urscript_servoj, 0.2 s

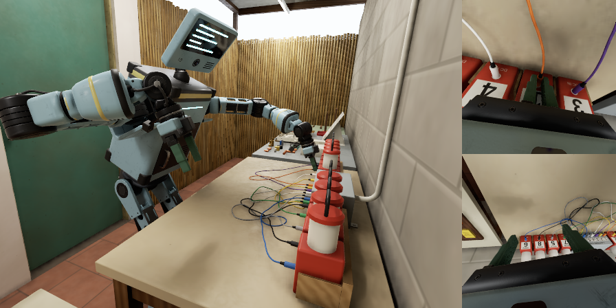R joints 139 94 -98 133 90 -81 25, 393 -394 230, 40 10 -91, -25 97 0, 90. L joints 114 41 -109 71 82 -52 35, 679 334 50, 40 0 -92, 0 100 0, 11. Torso joints 429. Base. Camera 727 -931 413, -37 90 -25, 92 39 3
servoj([2.4309, 1.6406, -1.7120, 2.3216, 1.5692, -1.4174, 0.4437]) # right
rq_move(46) # right
servoj([1.9898, 0.7170, -1.9027, 1.2351, 1.4383, -0.9051, 0.6154]) # left
rq_move(230) # left
set_torso([0.429])
set_base([0.000, 0.000, 0.0000])

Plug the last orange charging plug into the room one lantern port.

servoj([2.4283, 1.6344, -1.7151, 2.3150, 1.5677, -1.4140, 0.4433]) # right
servoj([1.9824, 0.7032, -1.8978, 1.2071, 1.4309, -0.8826, 0.6094]) # left
rq_move(255) # left
set_base([0.000, 0.000, -0.0001])
